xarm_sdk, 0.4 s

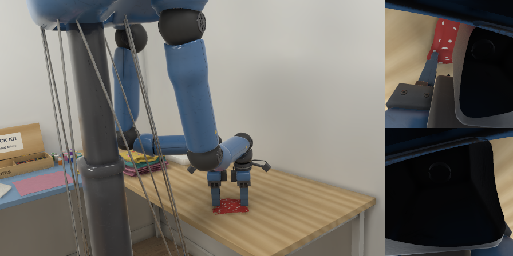R 396 25 815, 0 0 -100, 54 84 0, 42. L 310 88 815, 1 0 -100, -53 -85 0, 42. Base. Camera -304 -1041 1368, 42 88 -20, 89 -44 -7
right.set_servo_cartesian([395.7, 24.5, 815.2, 179.9, -0.3, 147.3])
right.set_gripper_position(378)
left.set_servo_cartesian([309.7, 87.7, 814.9, -179.7, -0.4, -32.0])
left.set_gripper_position(382)
base.move(0.0, 0.0, 0.0)

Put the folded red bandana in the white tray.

right.set_servo_cartesian([395.0, 24.1, 812.1, 180.0, -0.3, 147.3])
left.set_servo_cartesian([310.3, 86.8, 810.8, -179.7, -0.4, -32.0])
base.move(0.0, 0.1, 0.0)
